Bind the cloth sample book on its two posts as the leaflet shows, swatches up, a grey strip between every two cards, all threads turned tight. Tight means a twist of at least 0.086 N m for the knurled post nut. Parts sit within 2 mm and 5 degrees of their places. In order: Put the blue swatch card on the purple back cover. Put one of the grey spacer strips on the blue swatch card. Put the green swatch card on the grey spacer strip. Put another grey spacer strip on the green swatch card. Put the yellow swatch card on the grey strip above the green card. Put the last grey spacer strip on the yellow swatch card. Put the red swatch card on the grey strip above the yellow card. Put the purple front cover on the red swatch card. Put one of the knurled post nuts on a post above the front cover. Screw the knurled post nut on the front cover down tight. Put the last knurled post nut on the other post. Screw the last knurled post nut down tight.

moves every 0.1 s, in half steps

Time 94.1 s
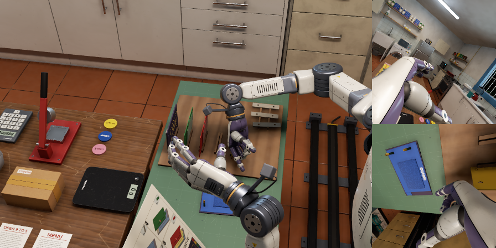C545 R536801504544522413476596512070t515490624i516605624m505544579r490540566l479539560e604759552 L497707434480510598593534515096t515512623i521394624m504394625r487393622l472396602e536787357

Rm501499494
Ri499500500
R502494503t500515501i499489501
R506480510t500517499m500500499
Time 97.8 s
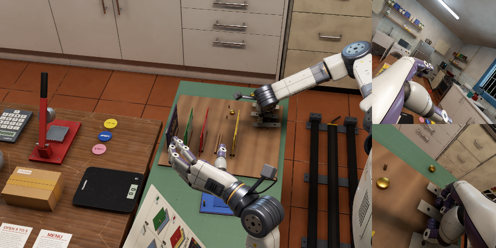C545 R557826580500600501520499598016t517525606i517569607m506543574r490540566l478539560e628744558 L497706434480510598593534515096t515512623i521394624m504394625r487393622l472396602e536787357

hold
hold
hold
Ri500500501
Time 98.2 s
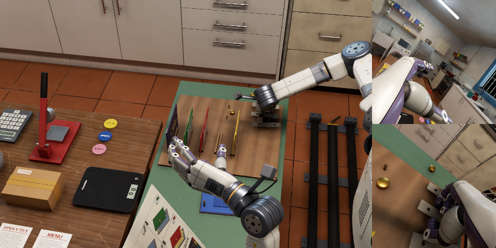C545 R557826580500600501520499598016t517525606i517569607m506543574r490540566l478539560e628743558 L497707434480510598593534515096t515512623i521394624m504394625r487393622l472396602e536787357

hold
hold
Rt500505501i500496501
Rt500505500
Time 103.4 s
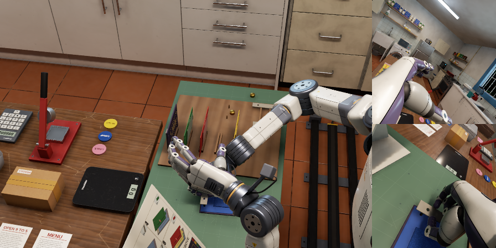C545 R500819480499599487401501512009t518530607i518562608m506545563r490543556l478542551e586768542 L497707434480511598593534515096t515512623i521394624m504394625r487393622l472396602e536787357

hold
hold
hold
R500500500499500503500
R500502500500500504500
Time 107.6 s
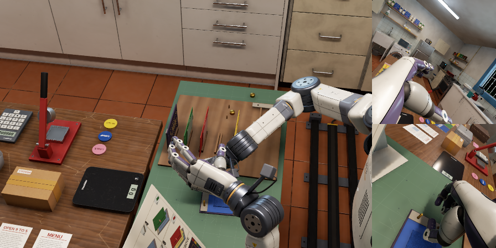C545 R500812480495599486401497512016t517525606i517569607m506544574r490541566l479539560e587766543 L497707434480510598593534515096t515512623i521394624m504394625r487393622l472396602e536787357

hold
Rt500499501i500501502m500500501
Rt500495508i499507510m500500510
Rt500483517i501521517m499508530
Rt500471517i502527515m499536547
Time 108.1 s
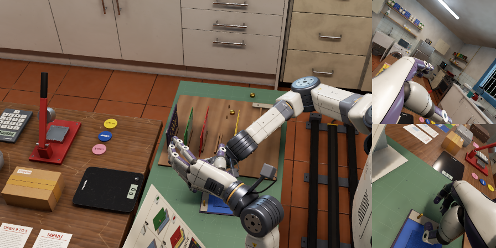C545 R500812480495599486401497512035t518515619i517584622m505546594r490541566l479539560e587766543 L497707434480511598593534515096t515512623i521394624m504394625r487393622l472396602e536787357

Rt500469509i506527506m500559540
Rt499480501i504513501m501547521
Rt498490498i505507498m501532503
hold
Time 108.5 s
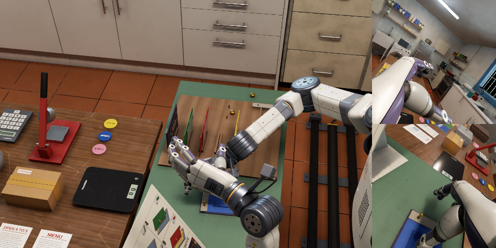C545 R500813480495599486401497512096t516489623i523603625m506602625r490541566l479539560e587766543 L497707434480510598593534515096t515512623i521394624m504394625r487393622l472396602e536787357

hold
hold
R498496513503498501500t500504501i500498500m500494500
R495488531509496499500t500511501i500491499m500487500
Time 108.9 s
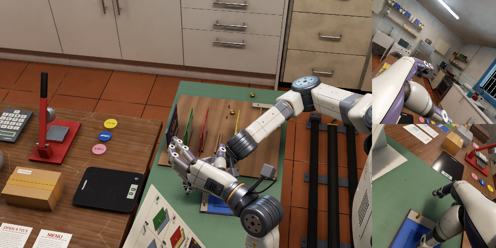C545 R500812481495599487401497511096t515488623i524600626m506605625r490541566l479539560e587766543 L497707434480510598593534515096t515512623i521394624m504394625r487393622l472396602e536787357

R493476562517494501500t500514501i500492499m500487500
R492464587525492503500t500513500m500487500
R490456604530492503500t499512500i500491499m500488500
R488448612533490504500t499513500i500487500m500488500e528448530
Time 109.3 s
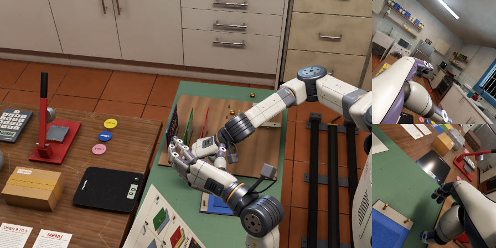C545 R498804501493600505400493505065t515506624i523588625m506585625r490541566l479539560e591759548 L497707434481510598593534515096t515512623i521394624m504394625r487393622l472396602e536787357

R489444617533490504500t500514500i500487500m500488500e528448527
R489444617534488503500t500511500i500488500m500488500e532454525
R490450618534488503500t500510500i500489500m500489500e530464519
R489456621535488504500t500508500i500495500m500496500e531468516
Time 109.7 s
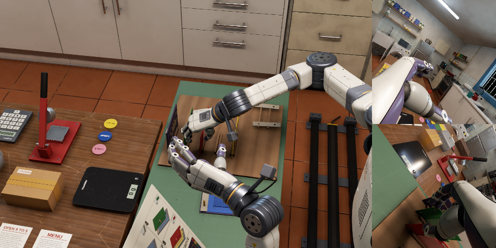C545 R496793526490595529401491494036t515520624i524572625m506571625r490541566l479539560e597749553 L497707434481510598593534515096t515512623i521394624m504394625r487393622l472396602e536787357

R489466621535490504500t500502500i500495500m500497500
R488478624535490504500t500503500
R490494618533490504500m500497500r500500499l500500499
R490504607530490503500m500499500l500499500
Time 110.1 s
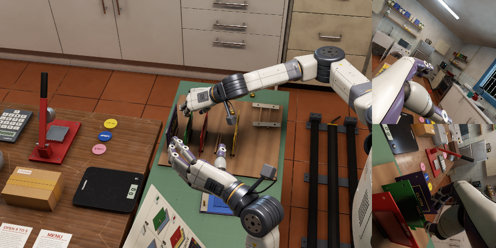C545 R493789552485586549402491485030t515524624i523569625m506569625r490541566l479539559e603745555 L497707434480511598593534515096t515512623i521394624m504394625r487393622l472396602e536787357

R493510577523492503500t500504499i500498500m500498500l500500499
R497510549515494502500t501500500i500501500m500501500l500500501
R498506520t500499500i500501500
R499502505503500501500i500501500m500501500
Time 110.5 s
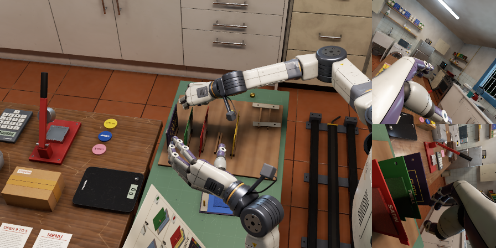C545 R492791561482581556402492480030t515525624i524569625m506570625r490541566l479539560e605745556 L497707434480511598593534515096t515512623i521394624m504394625r487393622l472396602e536787357

Rt500499500
hold
hold
Rt498503501i499506501m499504500
Rt498506500
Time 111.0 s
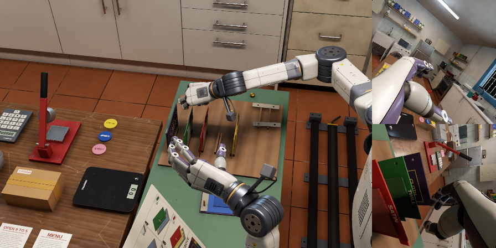C545 R492791561482580557402492480031t515524624i523570625m506570625r490541566l479539560e605746556 L497707434480511598593534515096t515512623i521394624m504394625r487393622l472396602e536787357

Rt499507500i499506501m498504500
Rt501508499i498505500m499504500
Rt501508499i498504500m499504500
Rt501508499i499504500m500504500
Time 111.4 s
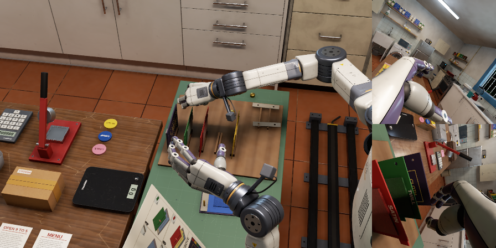C545 R492791561482580557402492481028t514535624i521578626m504576625r490541566l479539560e605746556 L497707434480510598593534515096t515512623i521394624m504394625r487393622l472396602e536787357

Rt501508499i500504500m500504500
Rt501508499i500504500m500504501
Rt502508498i500504499m500504500
Rt501507498i500504499m500504500
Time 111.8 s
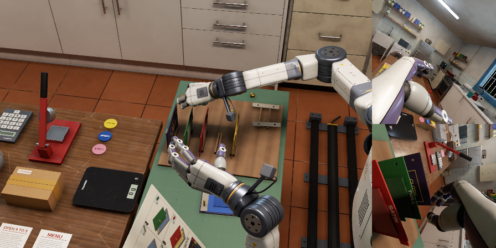C545 R492791561482580557402492481023t516544622i521583626m504581626r490541566l479539560e605746556 L497707434480511598593534515096t515512623i521394624m504394625r487393622l472396602e536787357

Ri500504500m500504500
Ri500504500
Ri500503500m500501500
R501504502
R501508502
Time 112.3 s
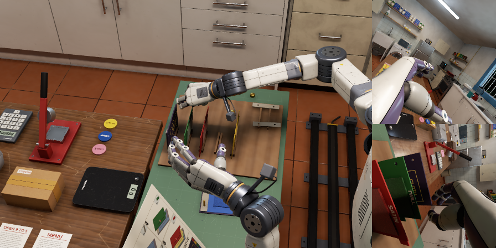C545 R492791561482580557402491480023t516547621i521588626m504584625r490541566l479539560e605746556 L497707434480510598593534515096t515512623i521394624m504394625r487393622l472396602e536787357

R500520500
R500530500
R500538500
R500540500
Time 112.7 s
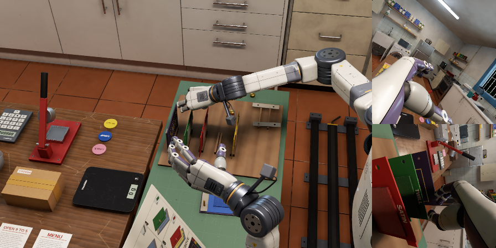C545 R492797561482580557402492481023t516547621i521588626m504584625r490541566l479539560e605747555 L497707434480511598593534515096t515512623i521394624m504394625r487393622l472396602e536787357

R500534500
R502528499
R500518500
R500512500
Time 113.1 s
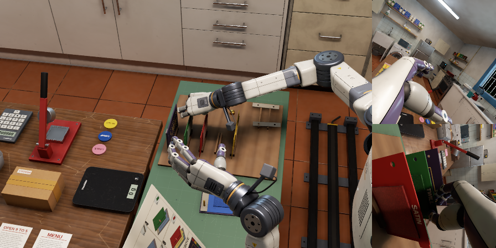C545 R492802561482580557402492481023t516547621i521588626m504584625r490541566l479539560e604750555 L497707434480511598593534515096t515512623i521394624m504394625r487393622l472396602e536787357

R500506500
R500504500
hold
hold
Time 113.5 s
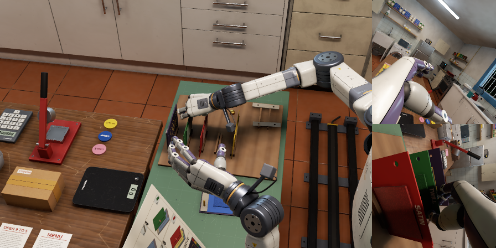C545 R492804561482580557402492481023t516547621i521588626m504584625r490541566l479539560e604750555 L497707434480511598593534515096t515512623i521394624m504394625r487393622l472396602e536787357

hold
Rt503514493i500488500m500492501
Ri502494501m499494502
Ri502487500m499488498
Ri501488499m500488497
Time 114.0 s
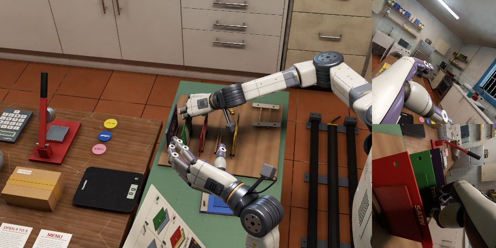C545 R492803561482580557402492481003t519560615i523580626m503577626r490541566l479539560e604750555 L497707434480511598593534515096t515512623i521394624m504394625r487393622l472396602e536787357

Ri500488499m500488497
Rt501502498i499488498m501490498
R500500500t502505496i500488498m501490497
Rt502508493i500488497m501489495
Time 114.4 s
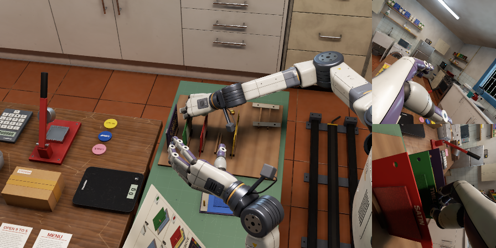C545 R492803561482580557402491481000t519558616i523571626m504566624r490541566l479539560e604750555 L497707434480510598593534515096t515512623i521394624m504394625r487393622l472396602e536787357

Rt502511491i500488497
Rt502515489i499488497
Rt501517489
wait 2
R500496500
R500490500e499488503
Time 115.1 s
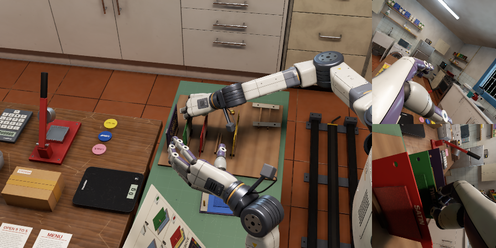C545 R493803561482580557402492481000t520558615i524570626m504566623r490541566l479539560e604750555 L497707434480510598593534515096t515512623i521394624m504394625r487393622l472396602e536787357

R500474500
R500456496
R503434486
R508416474
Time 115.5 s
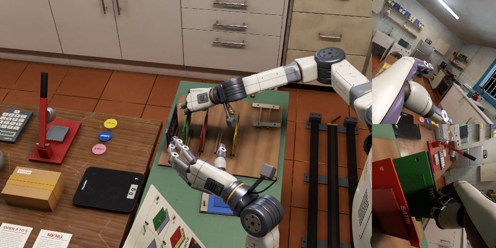C545 R492797560482580557402492480000t520559615i524570626m504566623r490541566l479539560e605746556 L497707434480511598593534515096t515512623i521394624m504394625r487393622l472396602e536787357

R516404457
R521400443499502498500
R525408433494506494500
R523418430489510490500
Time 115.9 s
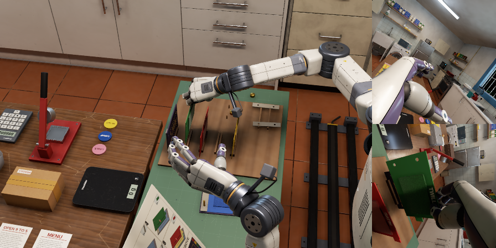C545 R496777551482581556402492481000t520559615i524570626m504565623r490541566l479539560e605741557 L497707434481510598593534515096t515512623i521394624m504394625r487393622l472396602e536787357

R520440432481520484500
R516456437472528477500e440482485
R516474441466534471500e432480480
R515484444464536468500
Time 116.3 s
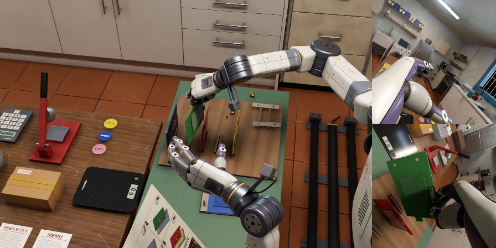C545 R502765536504591542400505500000t520559615i523571626m504565623r490541566l479539560e595738554 L497707434480510598593534515096t515512623i521394624m504394625r487393622l472396602e536787357

R515498444466536467500
R515508444465536470500
R516520446465536470500
R517528447465536470500
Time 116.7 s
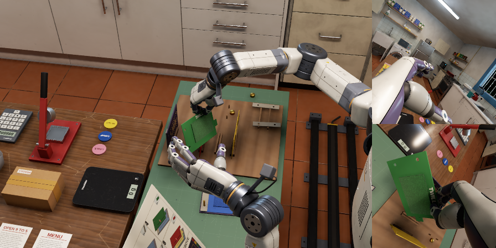C545 R506767523532594514407529520000t520559615i523571626m504565623r490541566l479539560e584738549 L497707434480510598593534515096t515512623i521394624m504394625r487393622l472396602e536787357

R517536447465534470500
R517542447465536470500
R517548447465536470500
R519554446465534470500
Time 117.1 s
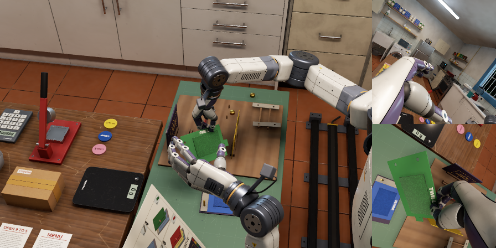C545 R511775511551584481422555532000t520559615i523571626m504565623r490541566l479539560e578743545 L497707434480511598593534515096t515512623i521394624m504394625r487393622l472396602e536787357

R520558448465534470500
R520560448465536470500
R522564447465536470500
R522566447465534470500
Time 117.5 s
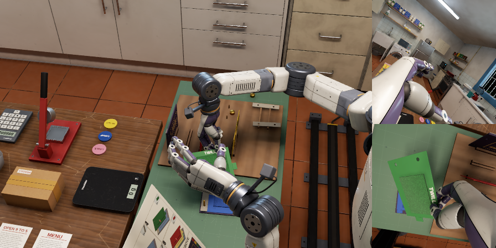C545 R515786498558563448445577532000t520559615i523571626m504565623r490541566l479539560e578752543 L497707434480511598593534515096t515512623i521394624m504394625r487393622l472396602e536787357

R524568446466536471500
R524566446466536471500e523546495
R524560451469532472500e523542495
R520554455471528475500e523540495
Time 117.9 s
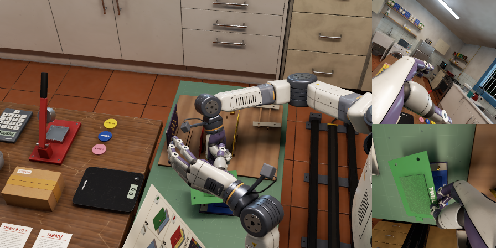C545 R520799486553535423470593522000t520559615i523571626m504565623r490541566l479539560e582761542 L497706434480510598593534515096t515512623i521394624m504394625r487393622l472396602e536786357

R515540467480522482500
R509524480487514489500
R504508491492506495500
R502504496
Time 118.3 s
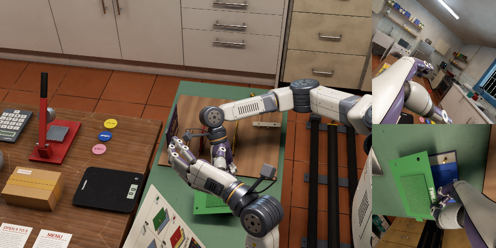C545 R522804481546521414482597514000t520559615i523571626m504565623r490541566l479539560e585766542 L497707434480511598593534515096t515512623i521394624m504394625r487393622l472396602e536787357

hold
R500500500
hold
R501500502
R506502506500502500500
R510504513497502502500
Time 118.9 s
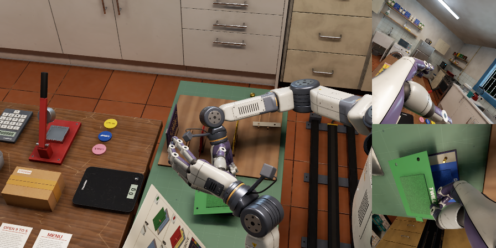C545 R522804481546521414482597514000t520559615i523571626m504565623r490541566l479539560e586766542 L497707434480510598593534515096t515512623i521394624m504394625r487393622l472396602e536787357

R516508523495502503500
R520512530493504504500
R523512535493504504500
R521512532492504502500
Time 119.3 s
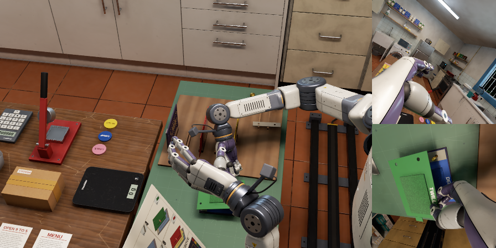C545 R525806486544519412480597511000t520559615i523571626m504565623r490541566l479539560e592766545 L497707434481510598593534515096t515512623i521394624m504394625r487393622l472396602e536787357

R518512526494502501500
R513512518497502502500
R508512509498502501500
R502512503
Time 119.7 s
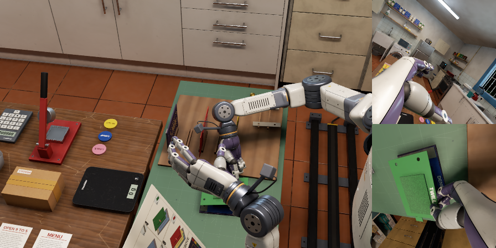C545 R529809491542516411478597507000t520559615i523571626m504565623r490541566l479539560e596767547 L497707434481511598593534515096t515512623i521394624m504394625r487393622l472396602e536787357

R500512500
R499514498
R500518500
R500520500
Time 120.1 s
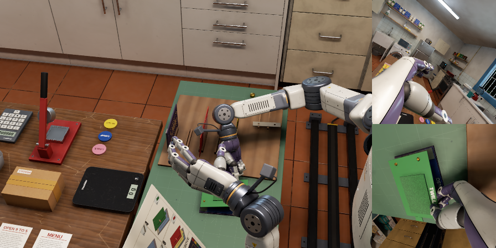C545 R529811491542516411479597507000t520559615i523571626m504565623r490541566l479539560e596768546 L497707434480511598593534515096t515512623i521394624m504394625r487393622l472396602e536787357

R500520500502500499500
R498518501
R498514501
hold
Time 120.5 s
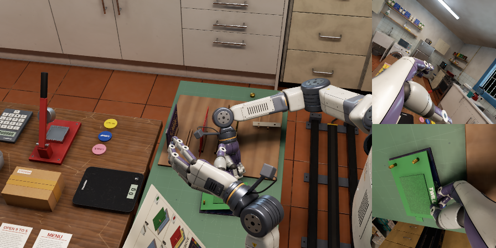C545 R529815491542516411479597508000t520559615i523571626m504565623r490541566l479539560e595769545 L497707434480511598593534515096t515512623i521394624m504394625r487393622l472396602e536787357

R499502498
hold
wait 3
Rt501510493i499492498m500494497
R501500502t500502499i500498500m500499500
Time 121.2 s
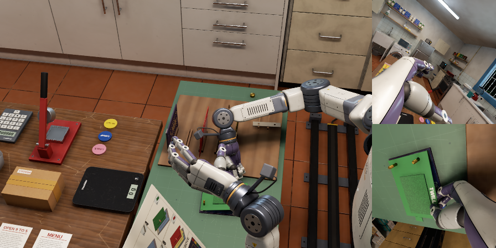C545 R529815491542516411479597508000t520559615i523571626m504565623r490541566l479539560e595769545 L497707434480510598593534515096t515512623i521394624m504394625r487393622l472396602e536787357

Rt500498500i500502500m500502500
R502500503t500496501i500503500m500504500
R503500505t499489502i500505499m500506500
R507500508t497474507m501508501
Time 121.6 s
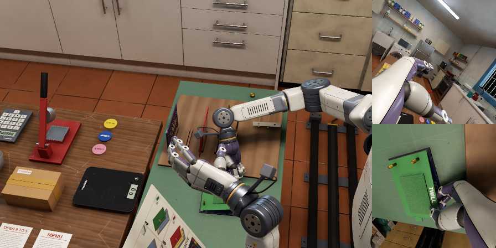C545 R529815491542516411479597508000t520556615i523574626m504568623r490541566l479539560e596769545 L497707434480510598593534515096t515512623i521394624m504394625r487393622l472396602e536787357

R511502514t496475507i500502500m502510502
R515502521t497479506i500498500m502510502
R518500529t498489503m502509502
R518496534t499494502i500497500m501508501
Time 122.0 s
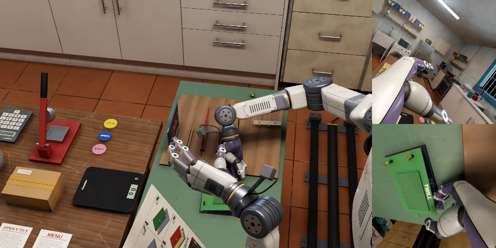C545 R531815493543517411478597508031t516530623i523576625m506575625r490541566l479539560e598768547 L497707434480510598593534515096t515512623i521394624m504394625r487393622l472396602e536787357

R517482536t499496501m501506501
R516464537m500503500
R511448531i500498500m499494500
R508440525i500495500m499489499
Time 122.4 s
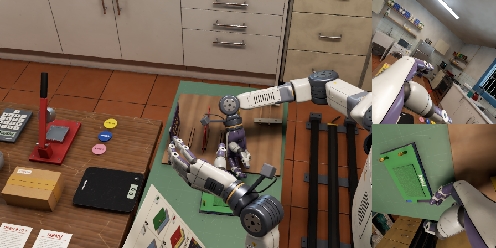C545 R534810501542517411479597508038t515525624i523574625m507582626r490541566l479539560e602764550 L497707435481511598593534515096t515512623i521394624m504394625r487393622l472396602e536787357

R503450517m499489499
R500466512
R500484504m500497500
hold
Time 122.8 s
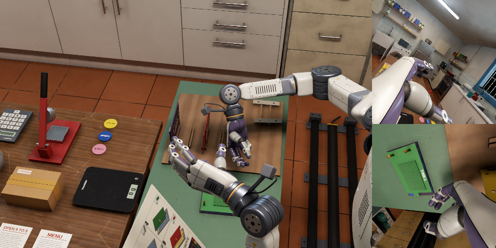C545 R535801504542517411479597508030t515525624i523569625m506570625r490541566l479539560e603761551 L497707434480510598593534515096t515512623i521394624m504394625r487393622l472396602e536787357

hold
R500500500
hold
Rt500499500i500502500m500499500
Rt500491501i499511502m499492496
Rt499478502i496524502m499478478
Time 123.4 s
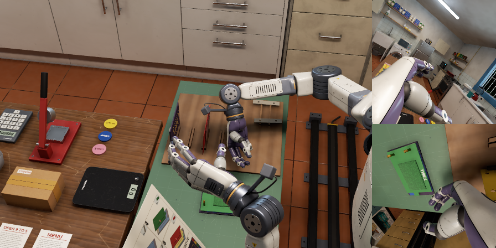C545 R535800504542516411479597508032t515523625i523572626m506568625r490541566l479539560e603761551 L497707434480511598593534515096t515512623i521394624m504394625r487393622l472396602e536787357

Rt500469499i496531499m499477462
Rt500472497i495525496m499486459
Rm500494474
Ri495506498m501498487
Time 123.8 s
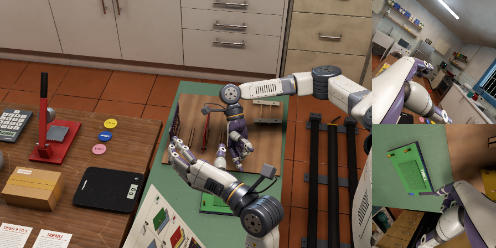C545 R535800504542516411479597508070t515489623i518605624m505544579r490541566l479539560e603761551 L497707434480510598593534515096t515512623i521394624m504394625r487393622l472396602e536787357

Rm501499494
hold
hold
R503498510507502500500t500508502i500495502
R508494521517506501500t500516501i500488502
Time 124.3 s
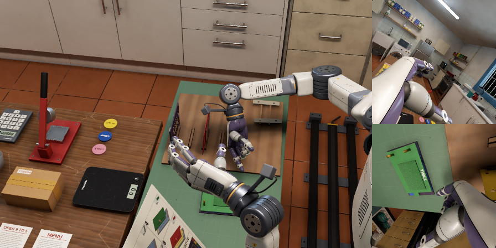C545 R535800504542518411479597510070t515489623i515605624m506544575r490541566l479539560e604760552 L497707434480511598593534515096t515512623i521394624m504394625r487393622l472396602e536787357

R518488541533512504500t500516499
R526486559545518505500t500511496i500487497
R534488575555522506500t500509490i500490491
R539494588562524507500t501511484i500488484
